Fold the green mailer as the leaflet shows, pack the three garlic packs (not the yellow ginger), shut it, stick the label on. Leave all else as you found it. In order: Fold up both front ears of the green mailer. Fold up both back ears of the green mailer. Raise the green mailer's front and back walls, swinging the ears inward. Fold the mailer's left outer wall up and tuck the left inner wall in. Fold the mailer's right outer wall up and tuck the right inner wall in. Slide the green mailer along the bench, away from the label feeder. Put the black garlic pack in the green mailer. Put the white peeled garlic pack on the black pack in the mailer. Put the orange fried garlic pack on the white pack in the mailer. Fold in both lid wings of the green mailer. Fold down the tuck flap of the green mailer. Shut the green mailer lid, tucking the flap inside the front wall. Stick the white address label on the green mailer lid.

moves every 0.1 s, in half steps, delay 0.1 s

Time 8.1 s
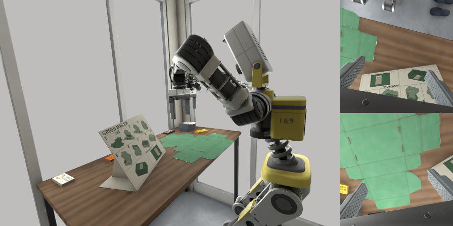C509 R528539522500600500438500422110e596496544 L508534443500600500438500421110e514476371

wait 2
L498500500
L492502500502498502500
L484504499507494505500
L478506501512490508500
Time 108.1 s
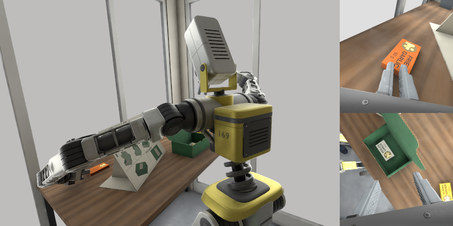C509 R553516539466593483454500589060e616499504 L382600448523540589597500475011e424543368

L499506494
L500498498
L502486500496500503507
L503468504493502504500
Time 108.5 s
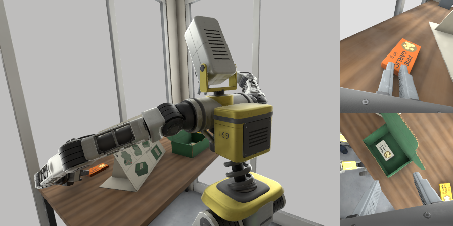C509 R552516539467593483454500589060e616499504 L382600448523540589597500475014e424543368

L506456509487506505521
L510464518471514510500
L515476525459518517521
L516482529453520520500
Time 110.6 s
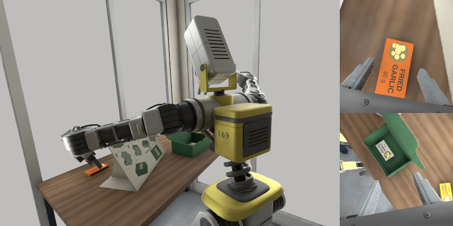C509 R552516539467593483454500589060e616499504 L389599460527588538581500442080e420538384

L500522500
L500514500500500500497
hold
L500502500
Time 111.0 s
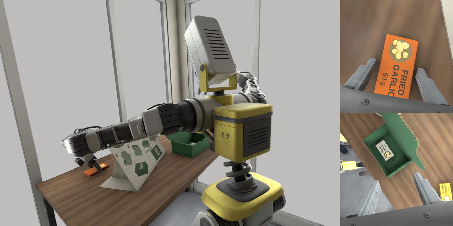C509 R552516539467593483454500589060e616499504 L389604460527588538582500442074e420540386

L500500500500500500497
hold
L500500500500500500497
hold
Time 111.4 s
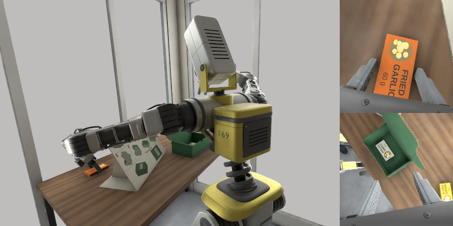C509 R552516539467593483454500589060e616499504 L389604460527588538582500442068e420540386

L500500500500500500497
hold
L500500500500500500497
hold
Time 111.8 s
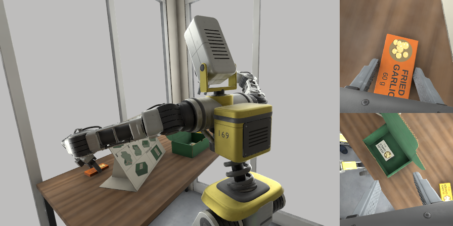C509 R552516539467593483454500589060e616499504 L389604460527588538582500442062e420540386

L500500500500500500497
hold
L500500500500500500497
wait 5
L500492500
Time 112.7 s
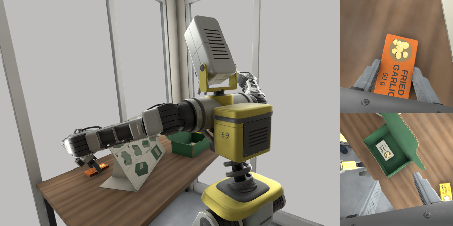C509 R552516539467593483454500589060e616499504 L389604460527588538582500442057e420540386

L500478500
L502452502
L506430507
L515406515
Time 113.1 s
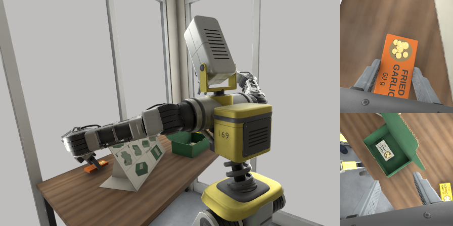C509 R552516539467593483454500589060e616499504 L389597460527588538582500443057e420538384

L526388525
L530380528
L533378530
L533380530500502500500
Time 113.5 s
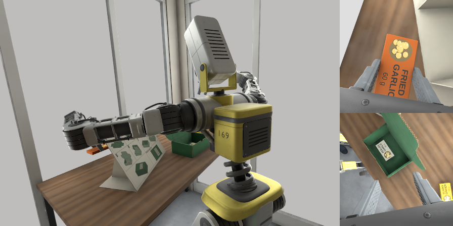C509 R552516539467593483454500589060e616499504 L395573465527588538582500443057e419532384

L533380530
L535384530
Re500500500 L539388529e501460536
L548400527e503460532
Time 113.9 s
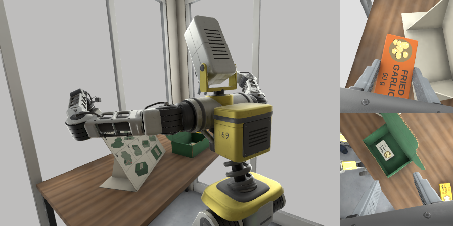C509 R552516539467593483454500589060e616499504 L402547471527588538581500442057e419526390

L561416526
L574434524500502500500
L588450521
L602468518502504500500
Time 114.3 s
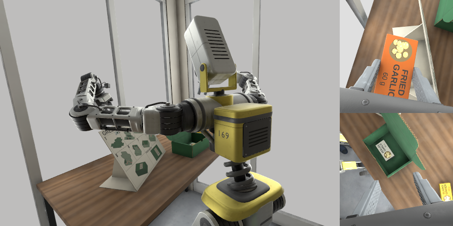C509 R552516539467593483454500589060e616499504 L416531477527589538581500441057e419519396

L612482518
L620494516500502498500
L626500515500502498500
L628502515500504498500
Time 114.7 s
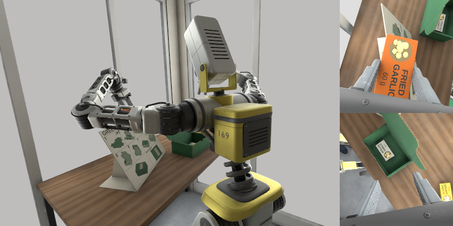C509 R552516539467593483454500589060e616499504 L441527480528588537580500440057e420518399

L628502515e507490535
L628502515500502500500e514480546
L628500515500504500500
L628500515
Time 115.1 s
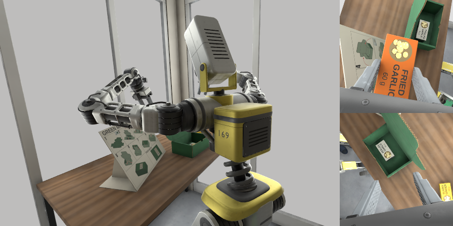C509 R552516539467593483454500589060e616499504 L469528483528589537579500438057e422515407

L626502515
L620512516502502498500
L612522520502504500500
L599536523
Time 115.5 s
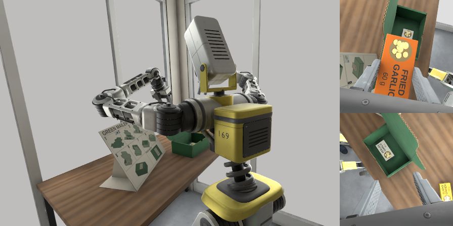C509 R552516539467593483454500589060e616499504 L495529486530588536578500437057e428512422

L587550527
L574568532500502498500
L563582536
L551596541
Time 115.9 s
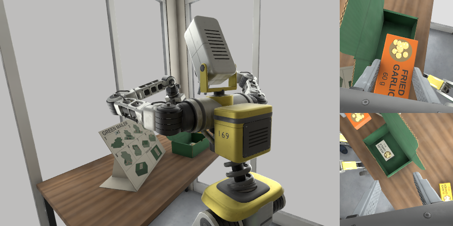C509 R552516539467593483454500589060e616499504 L514542492530588536576500436057e437513435

L541608543
L538614543
L536614544
L528612539e531554522
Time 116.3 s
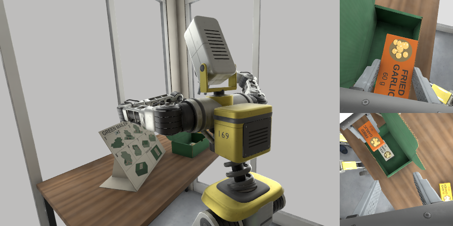C509 R552516539467593483454500589060e616499504 L523565502530588535576500435057e444524444

L521608532e526550515
L508598521
L498588511
L493564504
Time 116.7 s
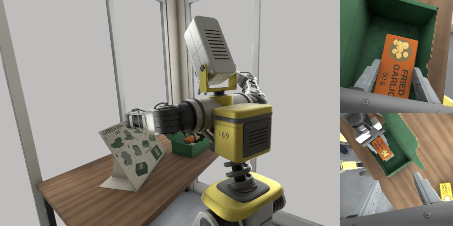C509 R552516539467593483454500589060e616499504 L527587507530588536576500435057e451535448

L496542501
L498524500
L500512500
L498506500
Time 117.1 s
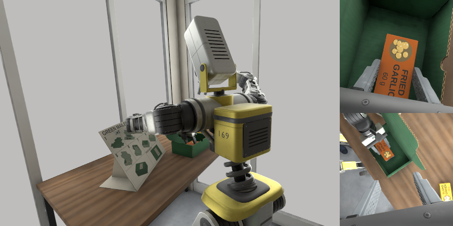C509 R552516539466593483454500589060e616499504 L527596508530588536576500436057e451541447

hold
hold
L498502500500500500517
hold
L500500500
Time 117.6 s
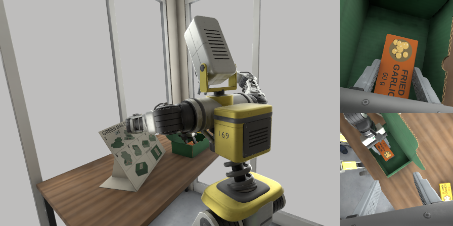C509 R552516539466593483454500589060e616499504 L527596508531588536576500435063e451541447

hold
L502490500
L502476500
L501448496500502500500
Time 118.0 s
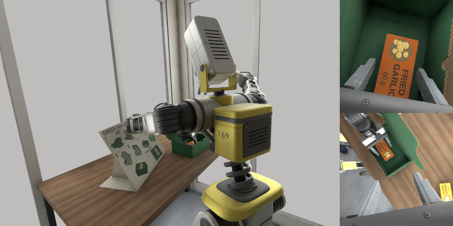C509 R552516539467593483454500589060e616499504 L527595508531588536576500436074e451541447

L498418492
L488398482500506500494
L473392467500514500500
L456392454500518500494
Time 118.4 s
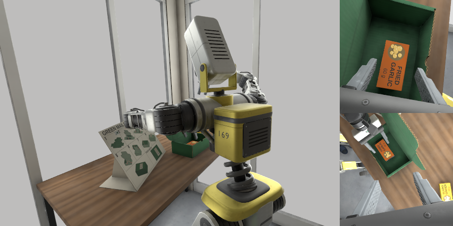C509 R552516539466593483454500589060e616499504 L526579506531588535575500434068e448533446

L448394447500520500500
L443398451500524500492
L434402456500526498500
L423406465500526498493
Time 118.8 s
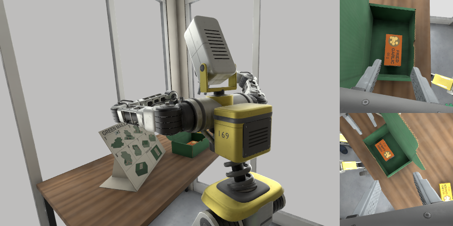C509 R552516539466593483454500589060e616499504 L515556495536588531564500423054e438523437

L417412472500526500500
L427428480500524500500
L449452488500518498500
L470474494
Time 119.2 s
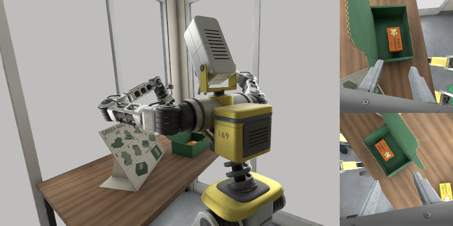C509 R552516539466593483454500589060e616499504 L499538489542588524549501413047e431518427

L487490499500504500500
L498498500500502500497
hold
hold
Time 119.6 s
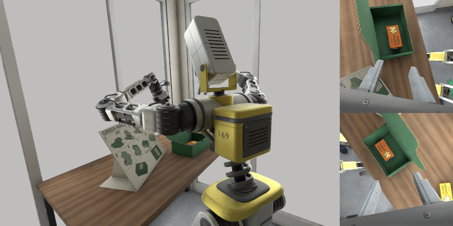C509 R552516539466593483454500589060e616499504 L495534488544587522545500411047e430517426

hold
hold
B500500502
B500500506
B499500513
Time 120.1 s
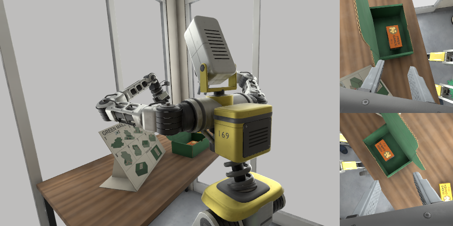C509 R552516539467593483453500588060e616499504 L495534488544587522545500411044e430517425

B499500520
L498500498 B498500527
R498500500 B498500534
B497500541
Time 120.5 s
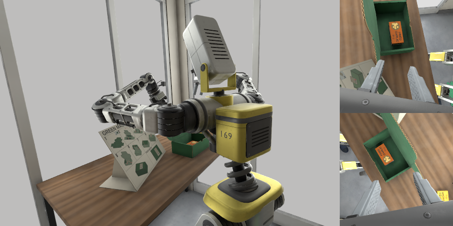C509 R543516538468593480448500585060e611499507 L490534484542587525551500414044e429517418

R498500498 B497500547
L500500500500498500500 B497500552
B497500557
B496500563
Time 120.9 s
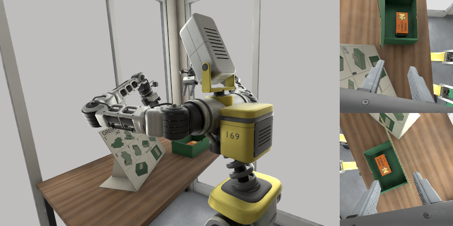C509 R523516535471593476436500577060e596499514 L479534473538587531564500423044e428517400

L498500498 B496499568
B496499571
R498500500 B496500574
B495500578
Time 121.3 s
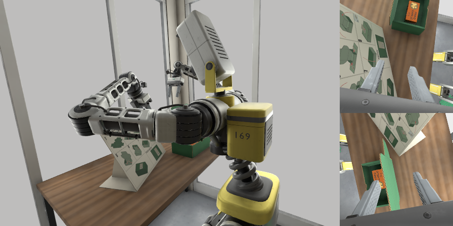C509 R498516526477593470421500562060e574499520 L466534456531587538578500438044e432517375

B495500581
B495499583
L502500500498500500500 B495499584
L500500500 B495500585
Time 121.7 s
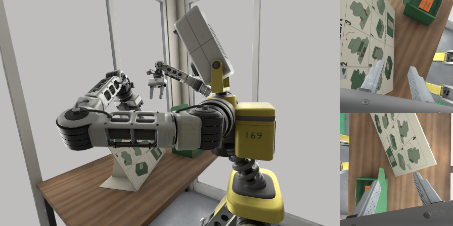C509 R470516508485593466409500541060e545499520 L457535432520587545591500459044e443517346

B495500585
B495500584
B495499583
B495499582
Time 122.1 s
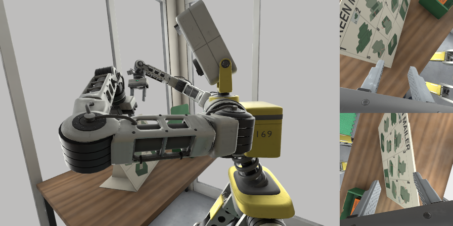C509 R447516482494593463401500516060e517499514 L453534406508587548599500483044e462517319

B495500580
B496500577
B496500574
L500500502 B496500570
